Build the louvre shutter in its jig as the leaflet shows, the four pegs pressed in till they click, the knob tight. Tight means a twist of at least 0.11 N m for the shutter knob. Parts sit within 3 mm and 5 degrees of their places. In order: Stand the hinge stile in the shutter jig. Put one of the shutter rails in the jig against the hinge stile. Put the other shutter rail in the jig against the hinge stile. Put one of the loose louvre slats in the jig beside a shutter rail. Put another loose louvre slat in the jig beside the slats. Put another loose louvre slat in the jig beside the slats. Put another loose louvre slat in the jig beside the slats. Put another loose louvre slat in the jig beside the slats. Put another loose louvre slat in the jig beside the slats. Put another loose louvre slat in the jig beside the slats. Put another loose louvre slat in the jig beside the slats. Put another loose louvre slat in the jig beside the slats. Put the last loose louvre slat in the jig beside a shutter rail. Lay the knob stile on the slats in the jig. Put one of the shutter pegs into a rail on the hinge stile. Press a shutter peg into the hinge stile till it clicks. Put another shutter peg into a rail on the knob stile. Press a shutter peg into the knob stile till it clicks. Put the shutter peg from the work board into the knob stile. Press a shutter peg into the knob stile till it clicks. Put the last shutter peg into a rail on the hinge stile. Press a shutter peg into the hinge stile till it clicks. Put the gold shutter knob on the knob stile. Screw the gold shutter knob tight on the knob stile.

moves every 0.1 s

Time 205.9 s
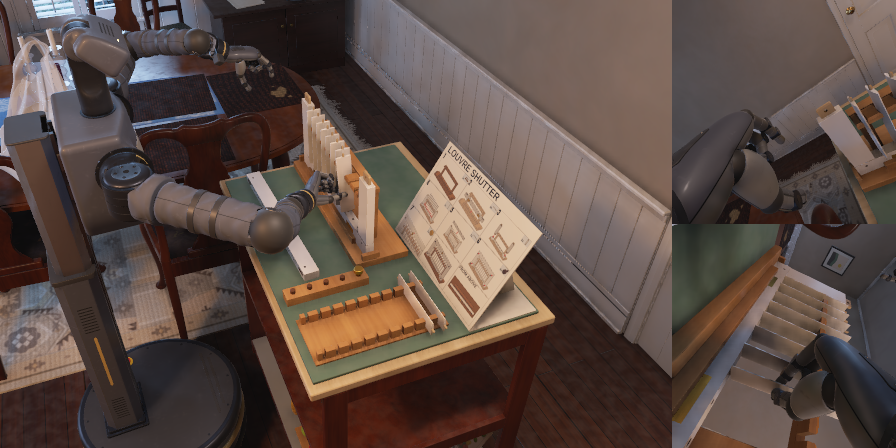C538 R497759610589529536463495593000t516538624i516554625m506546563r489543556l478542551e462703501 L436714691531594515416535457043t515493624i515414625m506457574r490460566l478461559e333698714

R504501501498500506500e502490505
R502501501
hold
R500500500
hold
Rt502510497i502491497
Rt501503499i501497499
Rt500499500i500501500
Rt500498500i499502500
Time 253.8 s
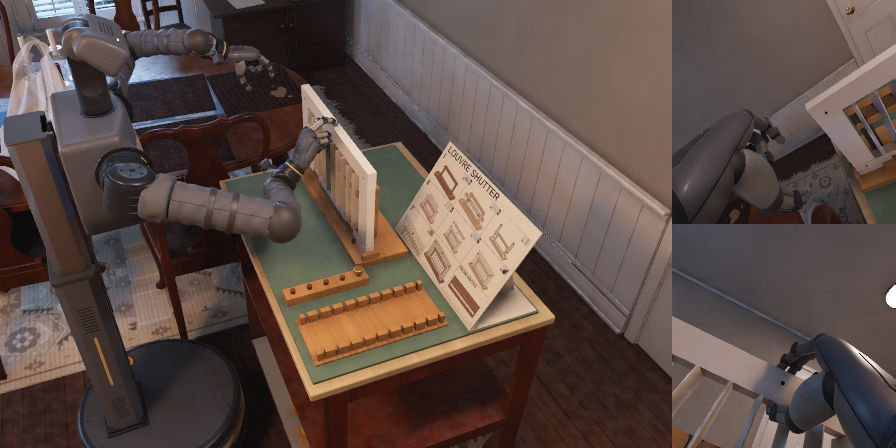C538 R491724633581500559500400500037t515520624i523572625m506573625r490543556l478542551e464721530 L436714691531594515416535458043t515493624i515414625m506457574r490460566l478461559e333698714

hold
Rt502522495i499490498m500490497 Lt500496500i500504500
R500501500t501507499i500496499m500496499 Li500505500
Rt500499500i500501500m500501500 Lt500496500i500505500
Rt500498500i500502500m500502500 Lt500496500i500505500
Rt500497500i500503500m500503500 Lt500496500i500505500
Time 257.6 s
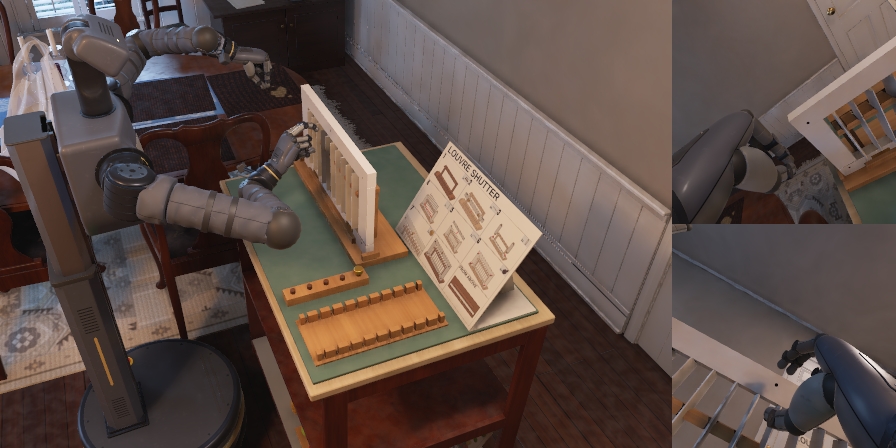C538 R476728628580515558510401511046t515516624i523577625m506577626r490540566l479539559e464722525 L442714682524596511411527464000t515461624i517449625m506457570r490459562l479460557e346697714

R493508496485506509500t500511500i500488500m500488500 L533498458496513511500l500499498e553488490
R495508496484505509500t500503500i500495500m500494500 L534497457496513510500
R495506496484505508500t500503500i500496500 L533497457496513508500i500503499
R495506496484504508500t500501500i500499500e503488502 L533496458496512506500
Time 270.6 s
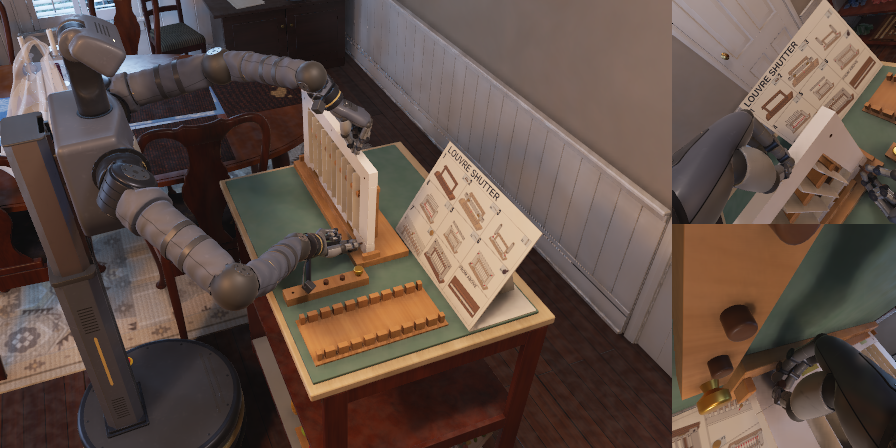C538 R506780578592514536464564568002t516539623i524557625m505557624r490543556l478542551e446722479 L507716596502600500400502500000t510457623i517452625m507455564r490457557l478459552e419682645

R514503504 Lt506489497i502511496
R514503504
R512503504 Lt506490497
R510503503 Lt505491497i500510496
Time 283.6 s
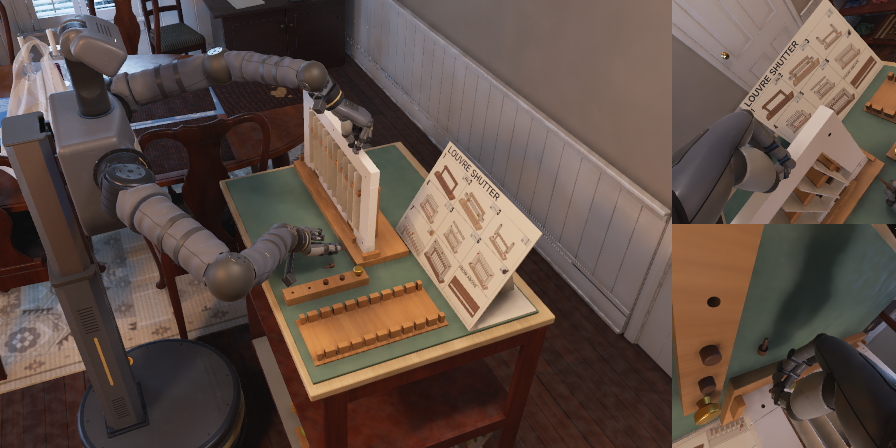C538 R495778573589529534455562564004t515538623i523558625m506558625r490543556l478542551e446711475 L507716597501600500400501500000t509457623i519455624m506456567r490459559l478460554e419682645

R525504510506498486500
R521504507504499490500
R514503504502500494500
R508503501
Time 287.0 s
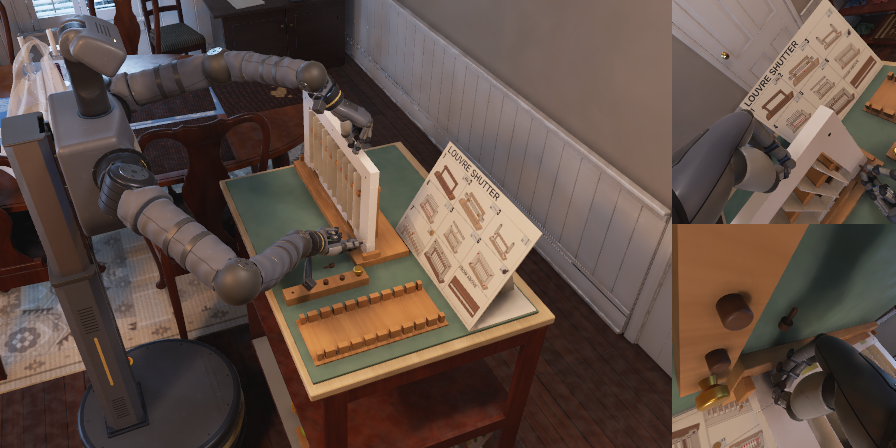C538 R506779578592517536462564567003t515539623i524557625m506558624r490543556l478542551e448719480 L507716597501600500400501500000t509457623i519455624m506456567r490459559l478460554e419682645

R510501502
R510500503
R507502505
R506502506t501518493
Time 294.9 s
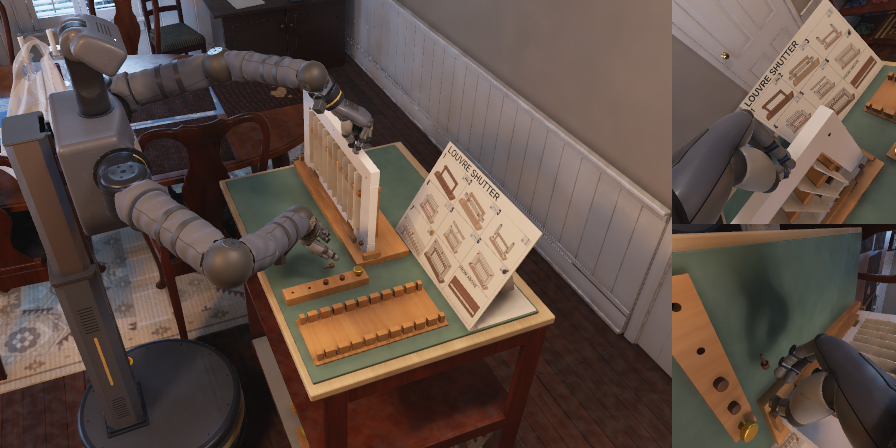C538 R490776563564576509449533580021t515529624i524566625m506565625r490540566l478539560e446702474 L507716597501600500400501500000t509457623i519455624m506456567r490459559l478460554e419682645

R503499492500509518500
R503499491500509518500
R503499491501509518500
R503499490501509518500
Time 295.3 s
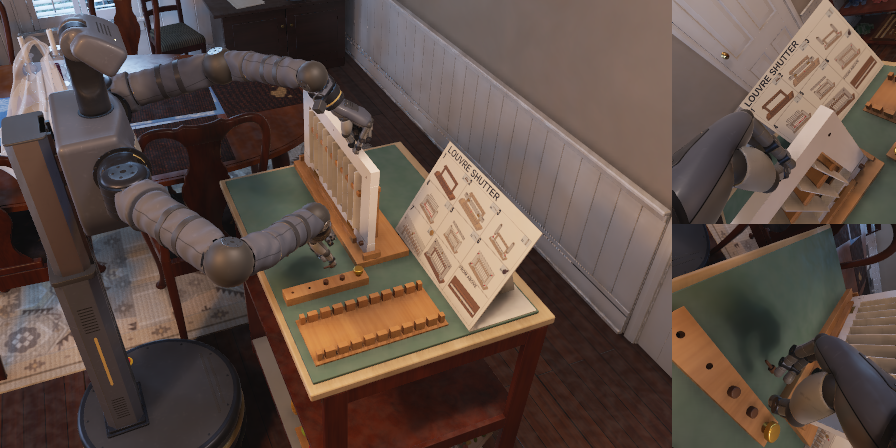C538 R489775559543590502453520586021t515529624i524566625m506565625r490540566l478539560e446701474 L507716597501600500400501500000t509457623i519455624m506456567r490459559l478460554e419682645

R502500488500508518500
R502501488500507518500
R503501487501507518500
R503502486501506518500
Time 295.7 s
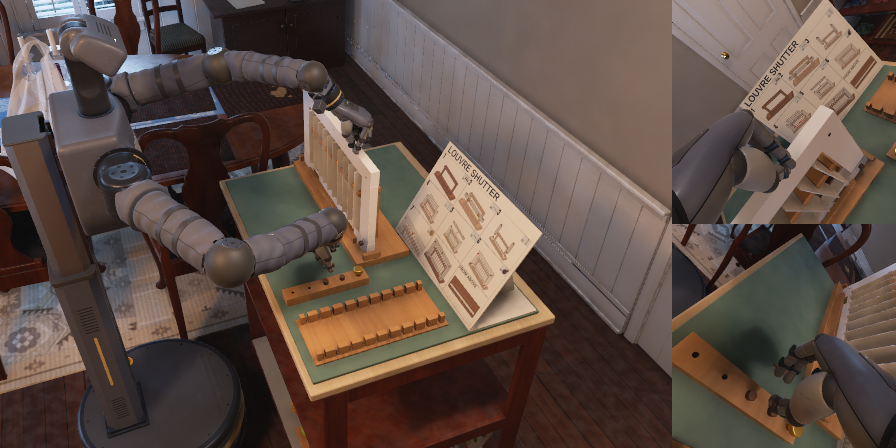C538 R488775553517598500460507591021t515529624i524566625m506565625r490540566l478539560e446702474 L507716597501600500400501500000t509457623i519455624m506456567r490459559l478460554e419682645

R503504486501504515500
R503505489500502512500
R503504494500501507500
hold
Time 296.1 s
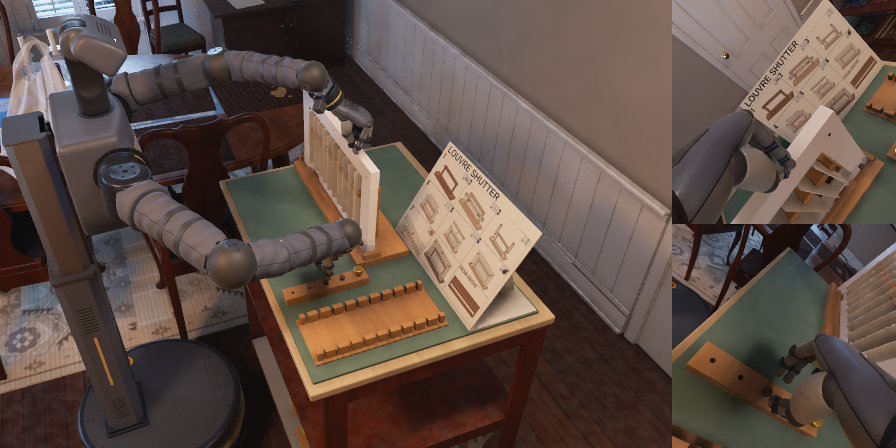C538 R487776549500600500463500593021t515529624i524566625m506565625r490540566l478539560e447704475 L507716597501600500400501500000t509457623i519455624m506456567r490459559l478460554e419681645

hold
hold
hold
R503509501e502498502
R503516501499501501500
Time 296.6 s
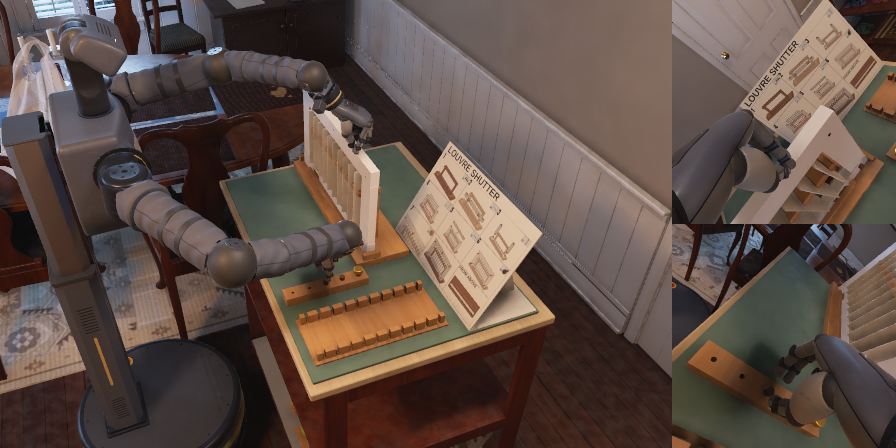C538 R487777548500600500463500593021t515529624i524566625m506565625r490540566l478539560e448703476 L507716597501600500400501500000t509457623i519455624m506456567r490459559l478460554e419682645

R503517501
R503516500500500500500
R503513501
R503510501
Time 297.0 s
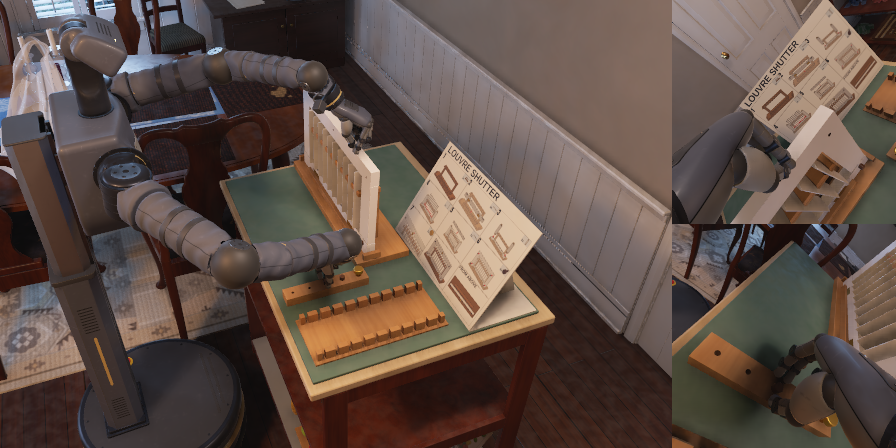C538 R487783548500600500463500593021t515529624i524566625m506565625r490540566l478539560e448705477 L507716597501600500400501500000t509457623i519455624m506456567r490459559l478460554e419682645

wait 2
R503503500
hold
Rt500505500i500497500m500496500
Ri500491500m500495500
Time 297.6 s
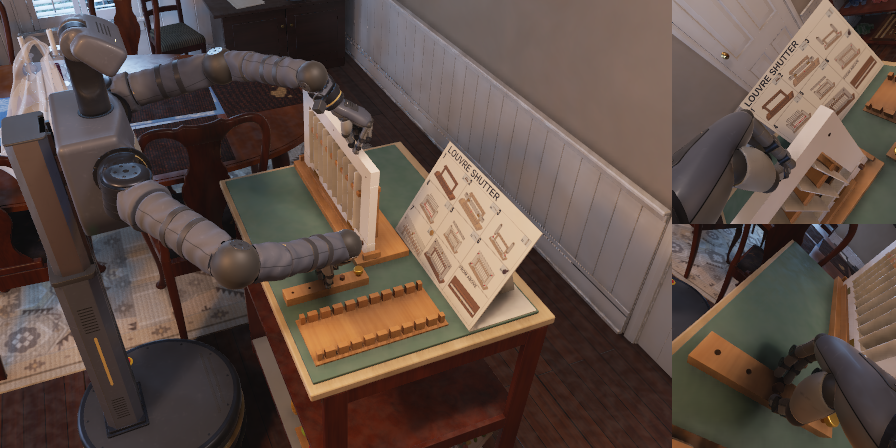C538 R487783549500600500463500593018t515531625i524565625m506563625r490540566l478539560e449705477 L507716597501600500400501500000t509457623i519455624m506456567r490459559l478460554e419682645

Rt500505500i500496500m500495500
Rt500500499i500495500m500495500
Rt500504499i500499500m500499500
Rt501508498i499497499m500498499r500500498l501500498
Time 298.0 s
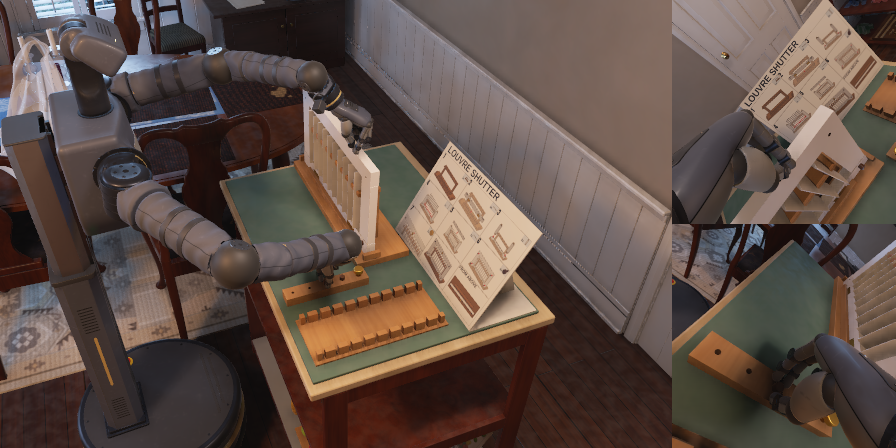C538 R488783548500600500464500593011t515533624i524559625m506559625r490540566l478539560e449705477 L507716597501600500400501500000t509457623i519455624m506456567r490459559l478460554e419682645

Rt501511497i499496498m500498498r500500497
Rt501510497i499495498m500496498r500500497l501500497
Rt500509497r500500497
Ri499495498m500496498r500500497l501500498
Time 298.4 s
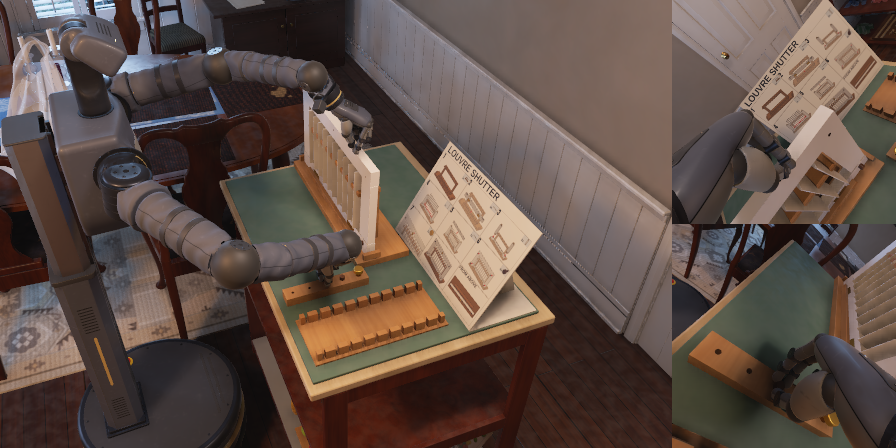C538 R487783548500600500463500593006t516537623i523558625m506558624r490540563l479539557e449705477 L507716597501600500400501500000t509457623i519455624m506456567r490459559l478460554e419682645

Rr500500497l500500498
R503500501r500500497l500500498
R503497501i499495499l500500498
R503493501t501509497r500501497l500501498
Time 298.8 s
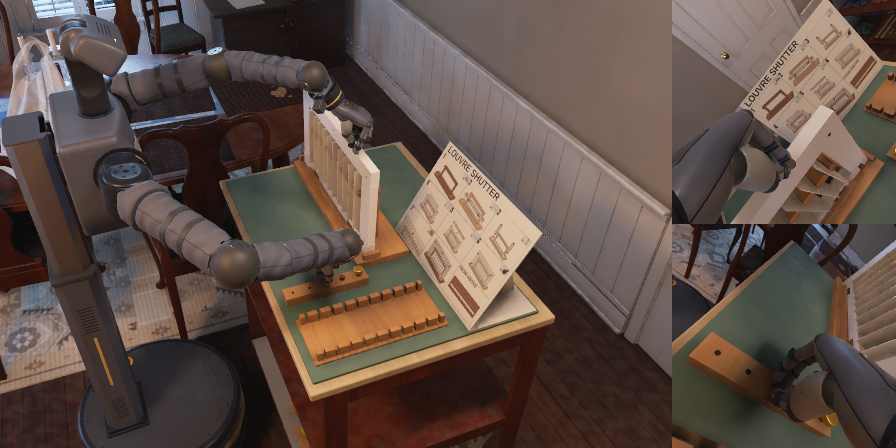C538 R487782548500600500463500593005t515537623i523558625m506558624r490540559l479540554e448705477 L507716597501600500400501500000t509457623i519455624m506456567r490459559l478460554e419682645

R503491501
R503487501
R502482502499500500500r500501499l500501498
R502473506497502495500
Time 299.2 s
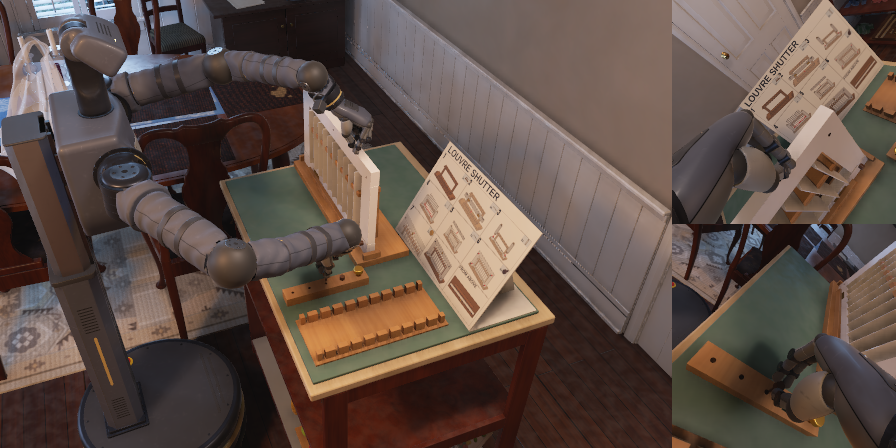C538 R487775549502600499464502593005t515537623i523558625m506558624r490541557l478541552e447703476 L507716597501600500400501500000t509457623i519455624m506456567r490459559l478460554e419682645

R501467511496505489500
R501470515497506485500r499501499l500501499e490485491
R501478516498507484500e492487492
R503484517500508484500
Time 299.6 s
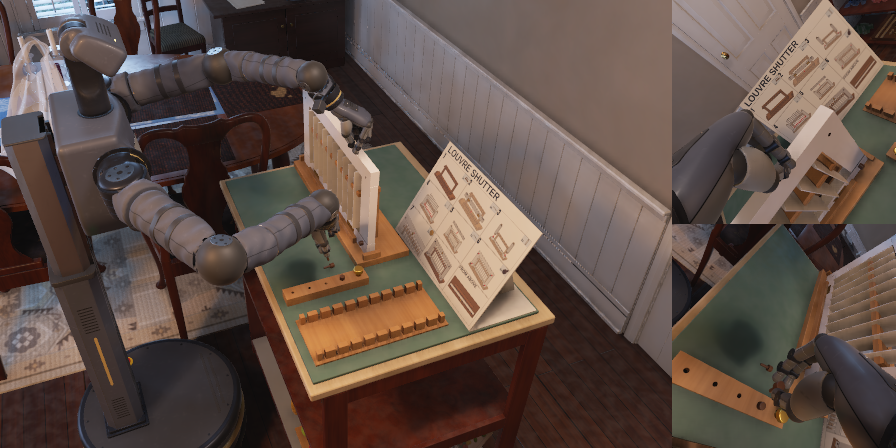C538 R487762555524597494475512596005t515537623i523558625m506558624r490542556l478542551e444697471 L507716597501600500400501500000t509457623i519455624m506456567r490459559l478460554e419682645

R504488517502508484500
R504490516503508484500
R504491515504509485500
R505493514505510486500
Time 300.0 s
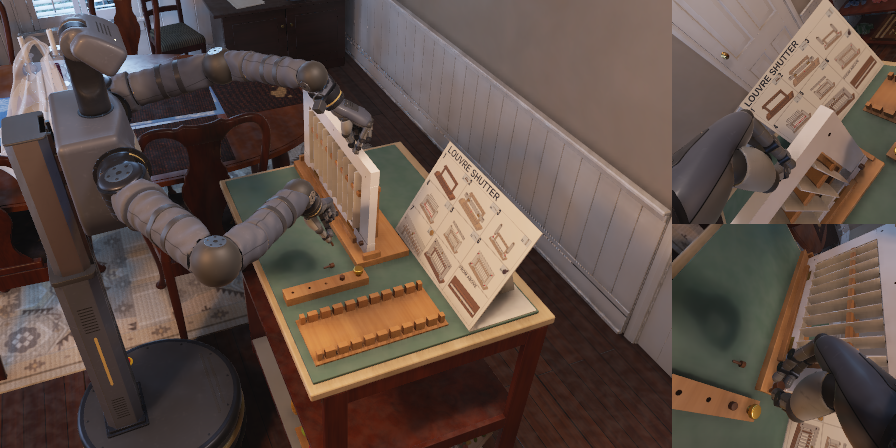C538 R489757561545589494491511599005t515537623i523558625m506558624r490542556l478542551e442696469 L507716597501600500400501500000t509457623i519455624m506456567r490459559l478460554e419681645

R507493514505510486500
R507494514506510486500
R508494513508510486500
R509494512509509487500
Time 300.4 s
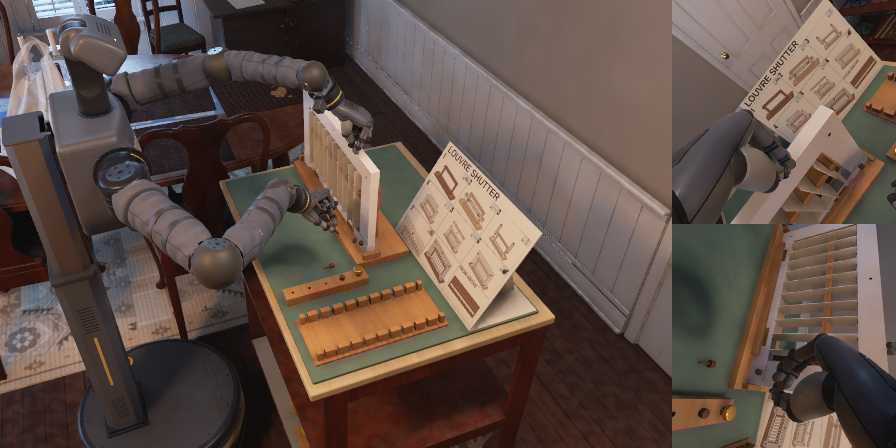C538 R491753567562579495507501600005t515537623i523558625m506558624r490542556l478542551e442698470 L507716597501600500400501500000t509457623i519455624m506456567r490459559l478460554e419681645

R509494511510508487500
R509493510511507487500
R510493509512507488500
R510492508513506488500
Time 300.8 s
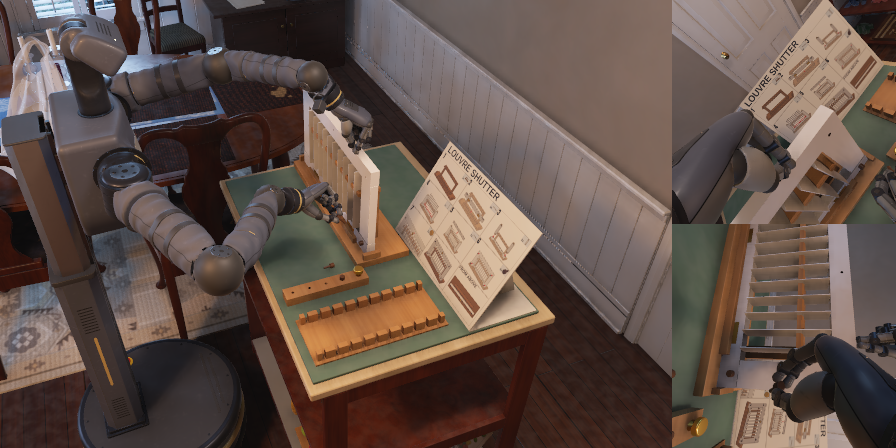C538 R494748571575567500516482597005t515537623i523558625m506558624r490542556l478542551e442703470 L507716597501600500400501500000t509457623i519455624m506456567r490459559l478460554e419681645

R510492508514504488500
R511491507514503488500
R511491506514502488500e499509499
R510490505514500488500
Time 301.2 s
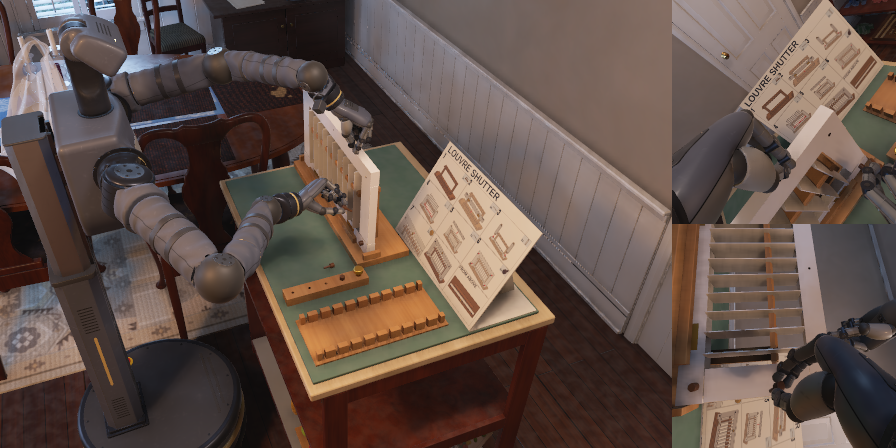C538 R497743574585551510514459590005t515537623i523558625m506558624r490542556l478542551e442707470 L507716597501600500400501500000t509457623i519455624m506456567r490459559l478460554e419682645

R510489505514498488500
R510487504514497488500
R509487503514497488500
R508486502513496488500
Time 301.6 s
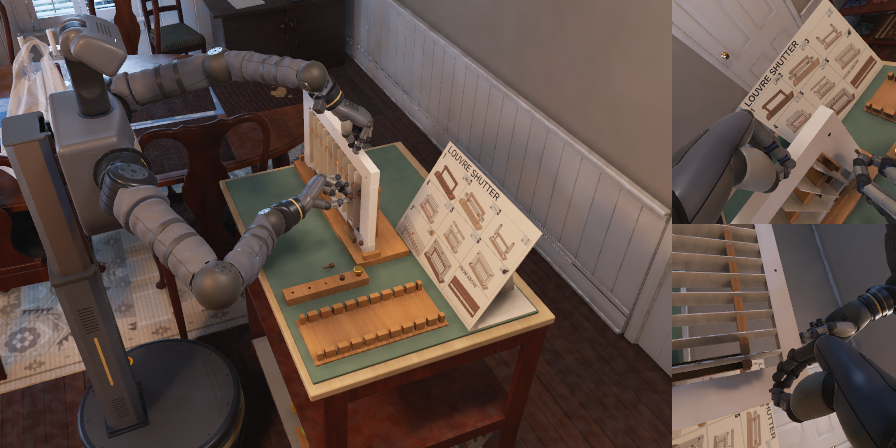C538 R500736575592532522502439579005t515537623i523558625m506558624r490542556l478542551e440712469 L507716597501600500400501500000t509457623i519455624m506456567r490459559l478460554e419682645

R508486502512495487500
R508486502510494486500
R507487503509494486500
R507490503507494488500
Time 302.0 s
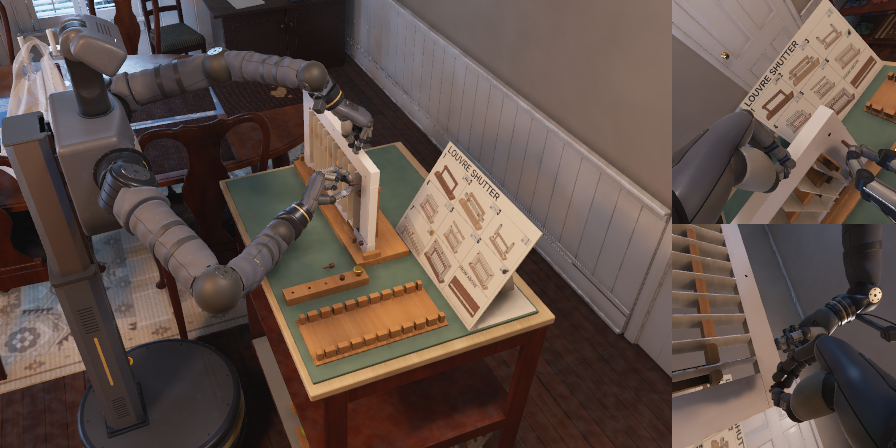C538 R502728577594509534482430569005t515537623i523558625m506558624r490542556l478542551e440715470 L507716597501600500400501500000t509457623i519455624m506456567r490459559l478460554e419682645

R507495502504494491500
R506498501
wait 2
R503502501500500500500
hold
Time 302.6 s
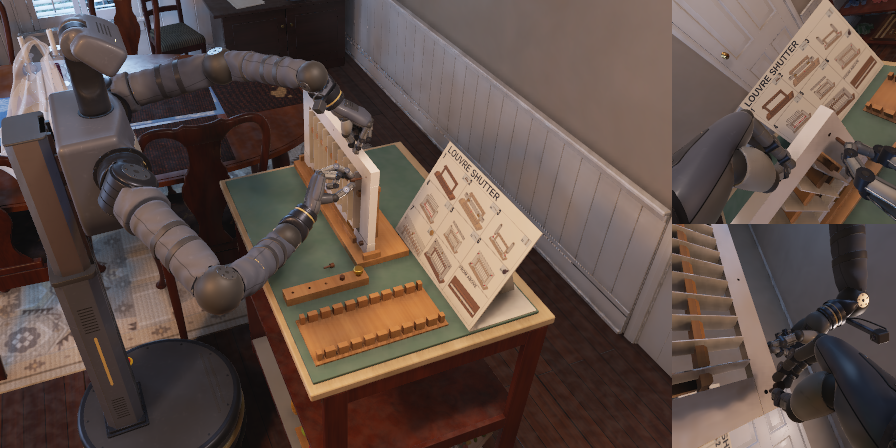C538 R502727577593503538475429566005t515537623i523558625m506558624r490542556l478542551e440715470 L507716597501600500400501500000t509457623i519455624m506456567r490459559l478460554e419682645

hold
hold
hold
R504502501
R505502501
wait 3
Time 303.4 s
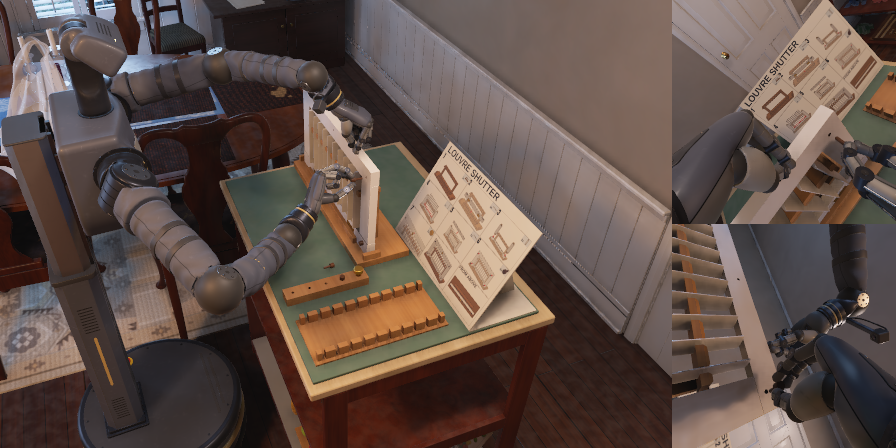C538 R503727577593503538475429566005t515537623i523558625m506558624r490542556l478542551e441715470 L507716597501600500400501500000t509457623i519455624m506456567r490459559l478460554e419682645

R506502503500499501500
R509502504500499502500
R510502504
R509502503
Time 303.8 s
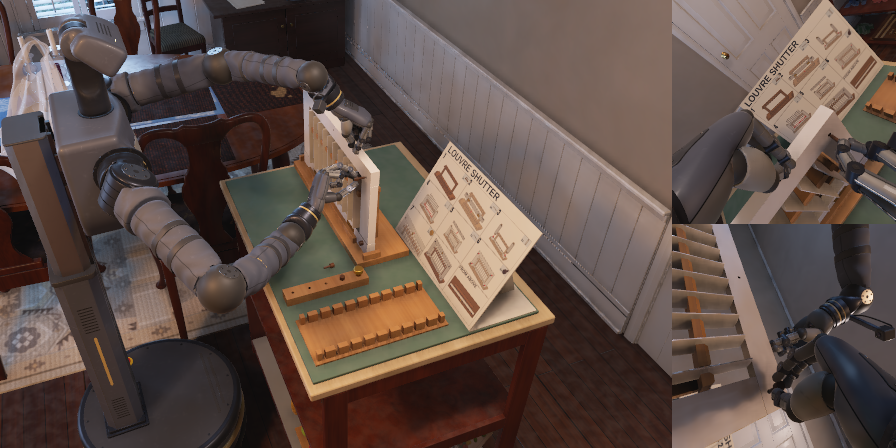C538 R505727578592504539475429566005t515537623i523558625m506558624r490542556l478542551e441716471 L507716597501600500400501500000t509457623i519455624m506456567r490459559l478460554e419682645

R508502503
R508502502e503497502
hold
hold
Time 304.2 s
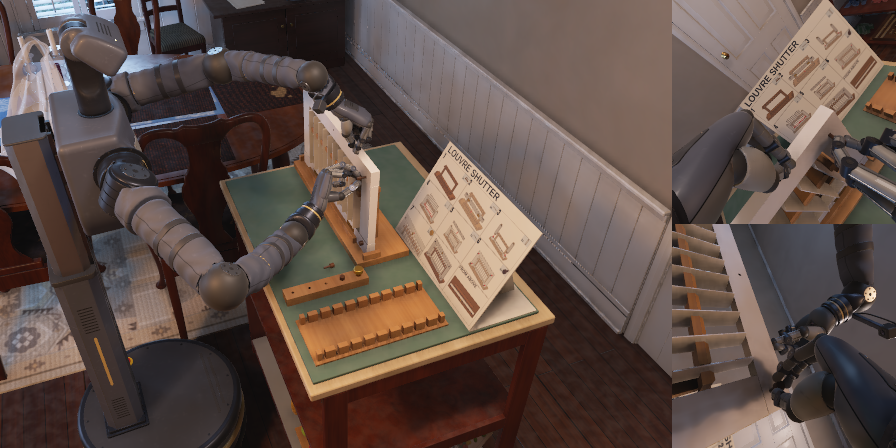C538 R506726579592504539475429566005t515537623i523558625m506558624r490542556l478542551e442715472 L507716597501600500400501500000t509457623i519455624m506456567r490459559l478460554e419681645

hold
R505502502499500501500t502511497i499493498m499496499r500501500
R506502502t502516494i499491496m499493497
R508502502
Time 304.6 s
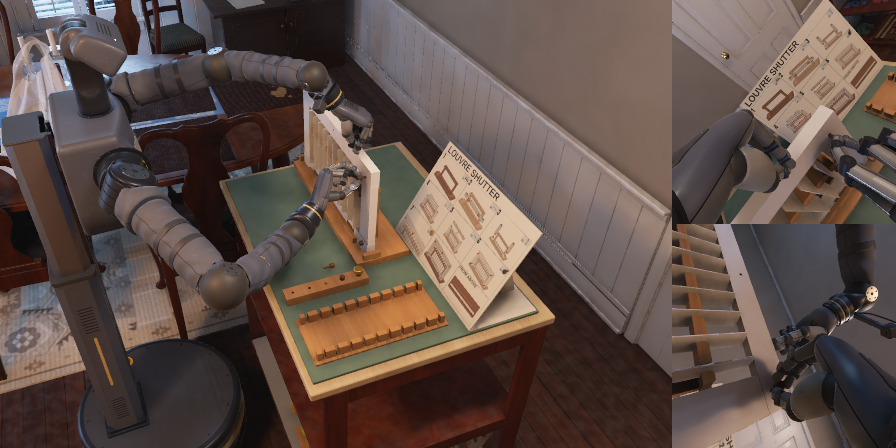C538 R507726579592505539476429566004t515538623i524557625m506557624r490543556l478542551e443715472 L507716597502600500400502500000t509457623i519455624m506456567r490459559l478460554e419681645

R509502503500500501500t502517494i498490496m500492497
R510502504t502516494
R511502504
R512502504 Lt507493498i500505498
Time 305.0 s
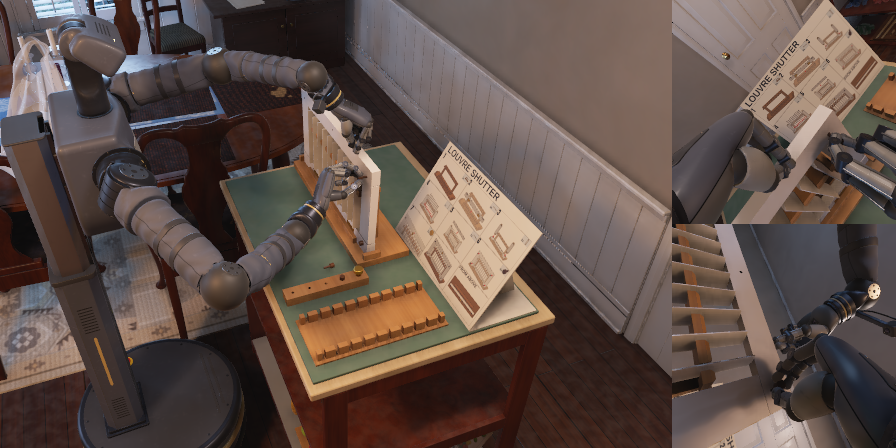C538 R508726579592505539476429566003t516538623i524557624m506556624r490543556l478542551e443715473 L507716597502600500400502500000t509456623i518455624m506456567r490459559l478460554e419682645

R513503504 Lt507494498
hold
Lt508493498
R505502502m500496498 Lt508491497i501507497
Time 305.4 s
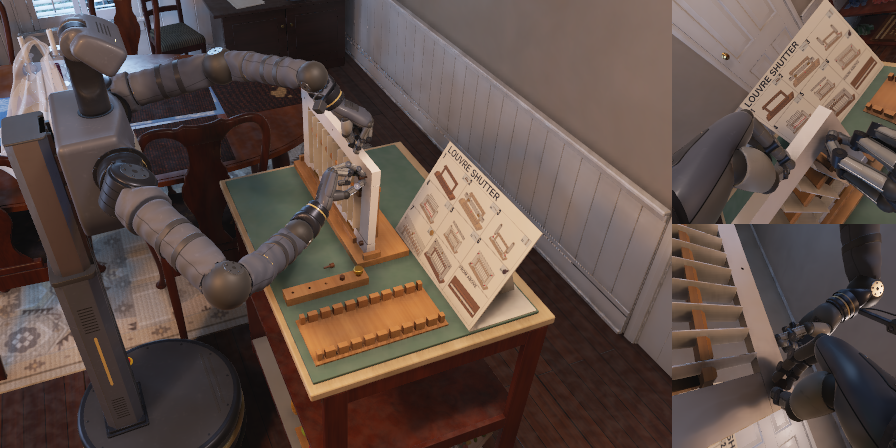C538 R509726580592505539476429566003t517538623i524558625m506555624r490543556l478542551e444715474 L508716597502600499400502500000t508457622i518456623m506456567r490459559l478460554e419682645

R501502501 Lt508490497m500500499
Lt508489497i501507497
Li501508497r500499499
Li501507497m500500499
Rt499517494i498489496 Lt508492498i501505498
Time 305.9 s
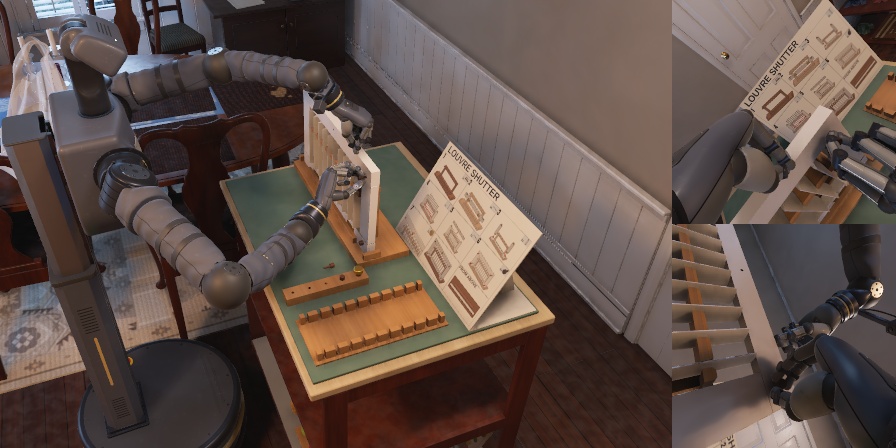C538 R509727580592505539476429566003t517538623i524558625m506556624r490543556l478542551e444715473 L507716597501600500400501500000t508455622i518457623m506456566r490458559l478460554e419682645

Lt508494499i501504498
Lt508494499i501505498m500500501
Rt500513495i498492497m500497499 Lt508493499
Rt500504498i499498499m500499499 Lt508494499
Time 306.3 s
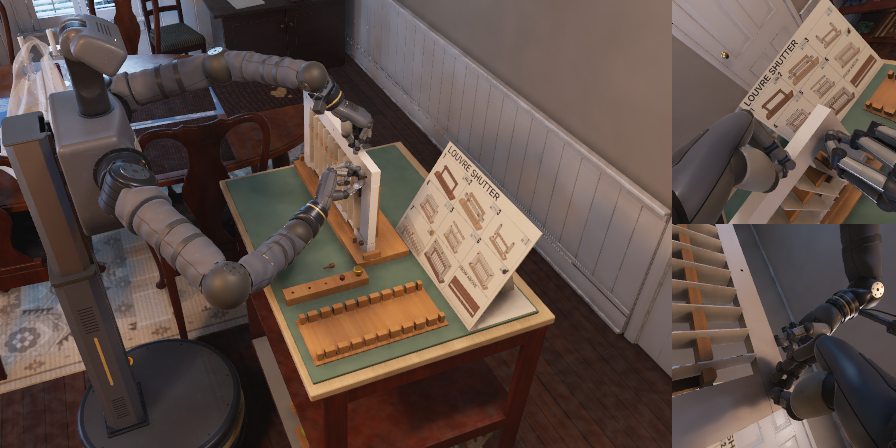C538 R509727580592505539476429566003t516538624i525557625m506556624r490543556l478542551e444715473 L507716597501600500400501500000t508455622i518456623m506456567r490458559l478460554e419681645

Rt500499500i500501500m500501500 Lt508495499i500504498
Rt500498500i500502500m500502500 Lt508497500i500503499r500500501
Rt500497500i500503500m500503500 Lt508496499
Rt500497500i500505500m500504500 Lt508495499i501504498
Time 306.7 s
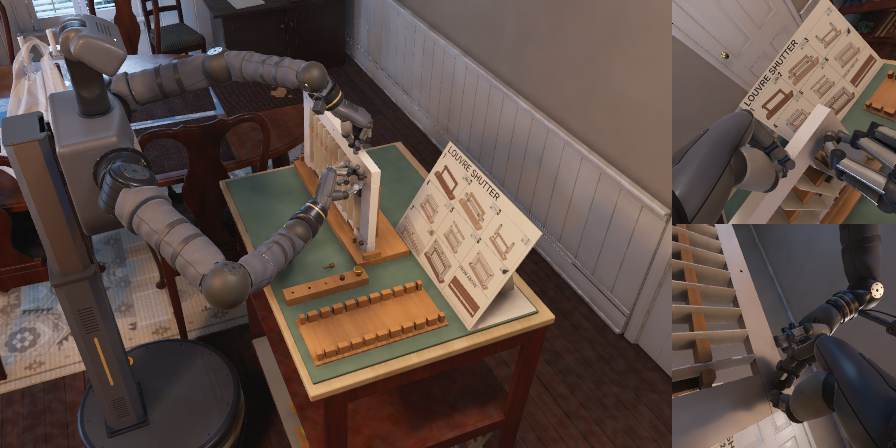C538 R509726580592505539476429566010t516534624i525560625m506559624r490543556l478542551e444715473 L507716597501600500400501500000t508454621i518456623m506456567r490458559l478460554e419681645

Rt500494500i500506500m500507500r500499502l501498503
Rt499494500i499504500m500506501r500498506l500499503 Lt508493498i501507497
Rr500499504l501498506 Lt508492498r499500499
Rl500499503 Li501507497m500500499
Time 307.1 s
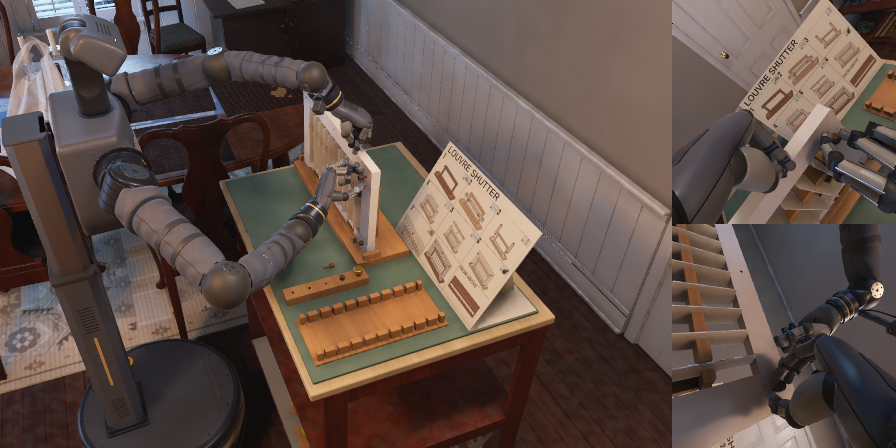C538 R509726580592505539476429566021t515528624i524565625m506565625r490541561l478540555e444715473 L507717597501600500400501500000t507454621i518457623m506456567r490458559l478460554e419682645

R503502500i500501500r500500502l501498503 Lt509491498
R497502498l501499503 Lr500500499l500499499
R491502497r500500502 Lt508493498i501505497
R491503495r500500502 Lt508495499i500503498l501500500
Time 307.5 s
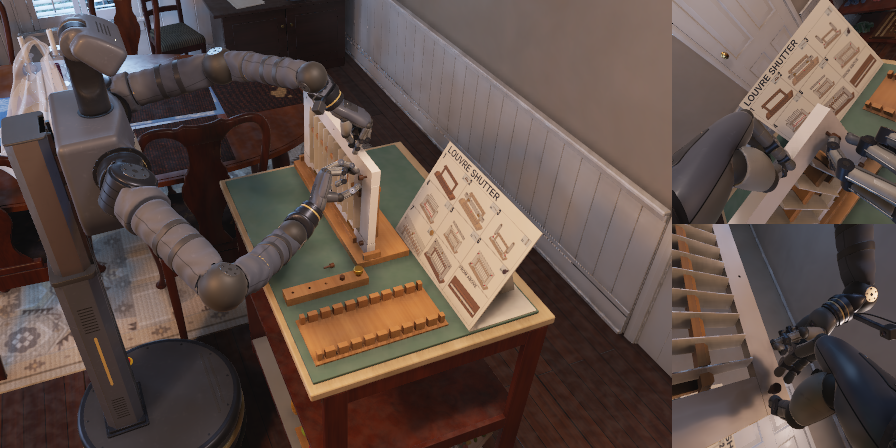C538 R506726579592505539476429566022t515528624i524566625m506565625r490541563l479539558e442715472 L507717597501600500400501500000t507454621i518457623m506456566r490458558l478459553e419682645

R495503493r500500502l500500501 Lt508496499i501503498r500500501
R500505491r500500502 Lt509486494i504513493m500500499r500500499l501500500
R506507489 Li504513494m500500498r500499499l500499499
R510507492r500499501 Lt508487494r500499498l500499498
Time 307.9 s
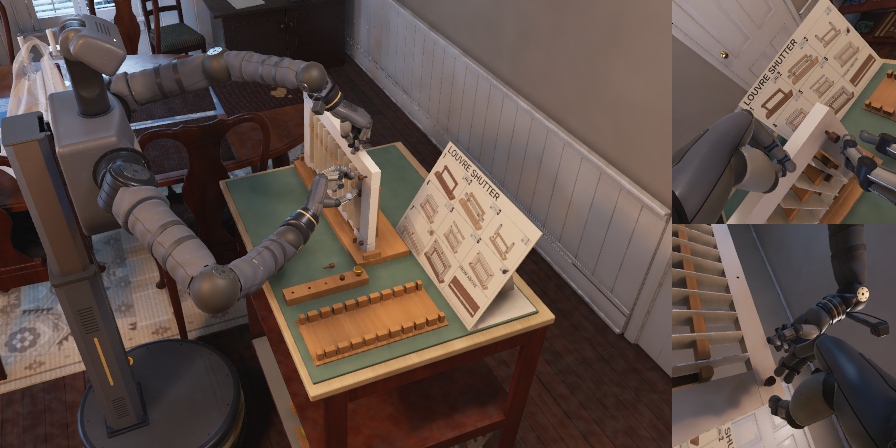C538 R504727574592505539476429566022t515528624i524566625m506565625r490541565l479539559e439714469 L507717597501600500400501500000t508452620i519462620m506456565r490457558l478459552e419682645

R512505497r500499501 Lt508488495m500499498r500499498
R513504502 Lt507491497i503505498
R514503504 Lt507489496i504506497
R515503504
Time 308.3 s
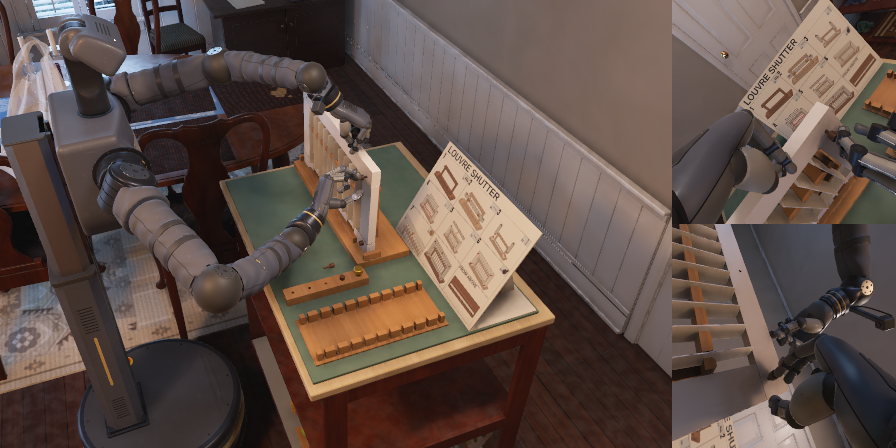C538 R507728574592505539476429566022t515528624i524565625m506565625r490540566l479539559e440714470 L507717597501600500400501500000t508452620i519463620m506455563r490457556l478458551e419682645

R514503504t500500501i500500501 Lt506489496
Ri500501501
R510504502
Ri500504501 Lt505497500i503498501m500499497r500499498l500499498
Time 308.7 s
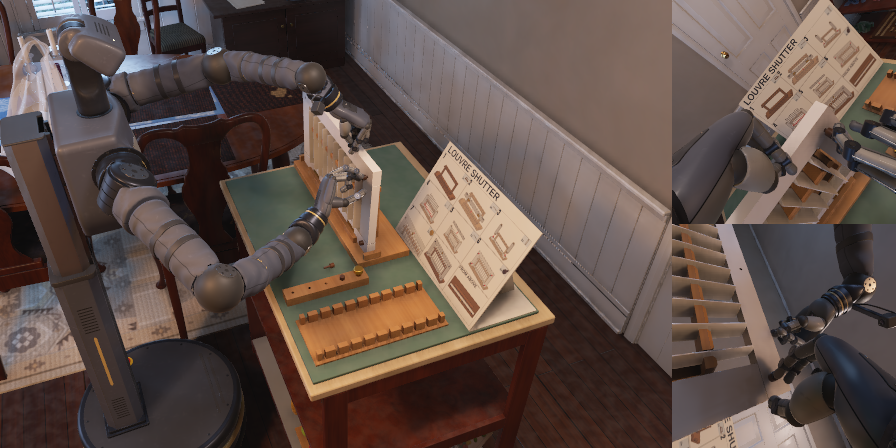C538 R509728575592505539475429566021t515528625i523563625m506565625r490540566l479539559e441715471 L506717597501600500400501500000t508450619i519464620m506455563r490457556l478458551e419682645

Lt504506504i501489505
Ri500504502 Lt504507504m500501501r499500500l500500501
Ri501505502 Lt505500501i501498500m500502504r500501503l501501503
Lt505495499i501507496
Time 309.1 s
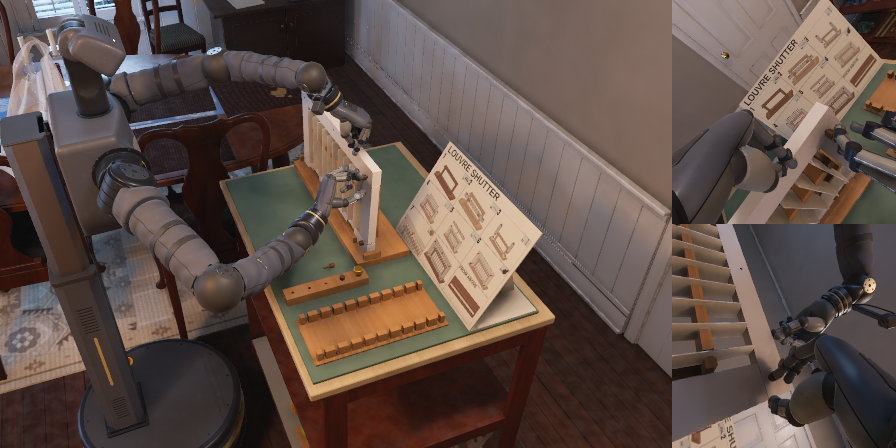C538 R509728575592505539475429566021t515528625i523564625m506565625r490540566l479539559e441715471 L507717597501600501400501500000t508452620i521458622m506456564r490457557l478458552e419682645

Lt506488496i502513493
R509503502i501506501 Lt506489496i500508496m500499500r500500499l500500499
Lt506490496m500499499
Lt506495499i502503498m500499497r500499498l500499498
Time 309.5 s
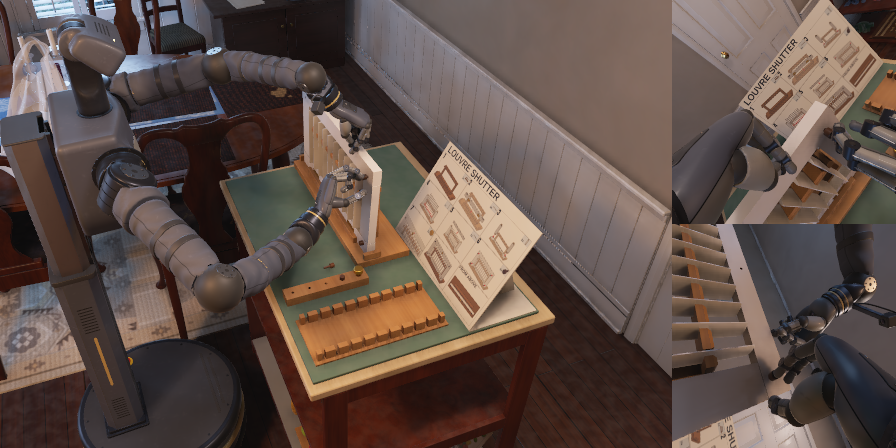C538 R509728575592505539476429566022t515528625i524565625m506565625r490540566l479539559e441715471 L506717597501600500400501500000t508450619i519463620m506455564r490457557l478459551e419682645

R509505501i501506501 Lt506500502i502497501r500499498l500499498
R510506501 Lt506493498i503504497m500500499l500500499
R512507501 Lt506491497i504506496
R514508502 Ll500500501
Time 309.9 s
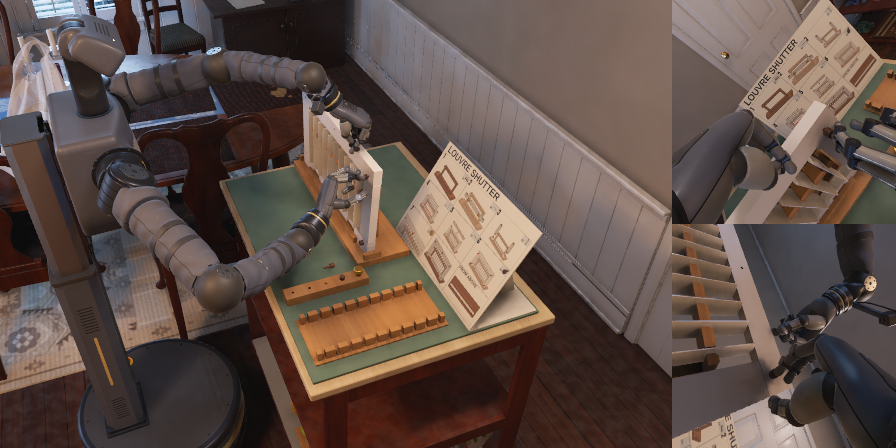C538 R510728574592504539475429566023t515528625i524568626m506565625r490540566l479539559e441715471 L506717597501600501400501500000t507448619i519463618m506454562r490456555l478458550e419682645

R515508503 Lt506498500i503499500m500500498r499499499l500499499
R516507503i500501501 Lt505507505i502491504m500499498r499499498
R515507503 Lt505511506i502489505m500501500r500500501l501500500
Ri501498501 Li499491504m500502503r500502503l501502503
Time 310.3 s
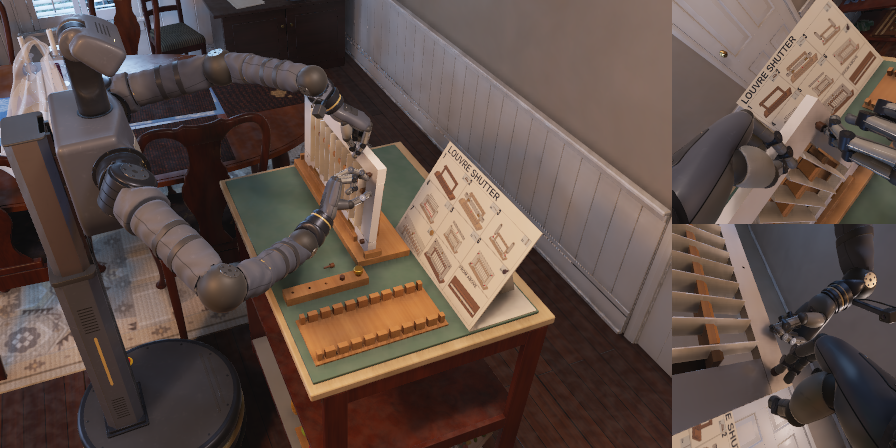C538 R512729575592504540475429565026t515528625i523572627m506565625r490540566l479539559e442716472 L507720597500600501400500500000t510452622i521456622m506454561r490456555l478458550e419683645

R503504502i501495500 Lt502506502m500502505r500502504l501502504
R491498501i501493499 Li499497501m500501505r500502504
R485497498i500493498 Li500497501l501501502
R484498496 Lt503503501m500500502
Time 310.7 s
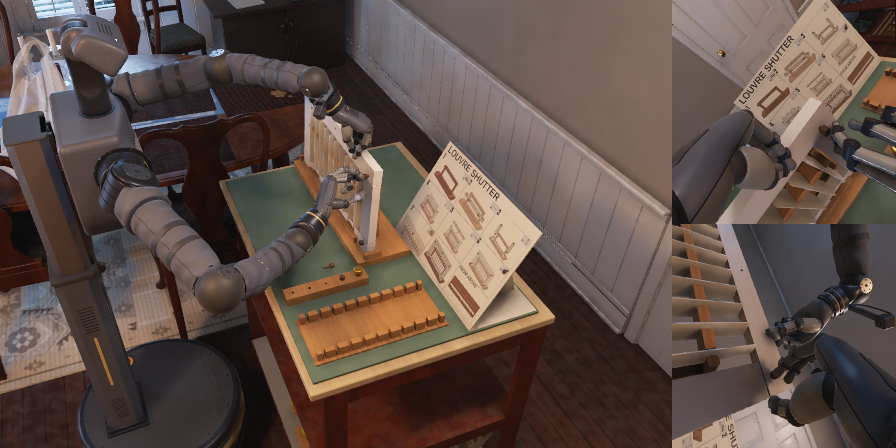C538 R508728574592505539476429566022t515528625i524565625m506565625r490540566l479539559e441715470 L507720596500600500400500501000t509457623i520458621m506456567r490459560l478460554e419683645

R483499497i500499499 Lt504500500i501499501r500500501l501500501
R482498500i500501500 Lt505491497i501508497
R487499501 Lt505489496m500500499r500500499
Lt506487496i502508497l500500499
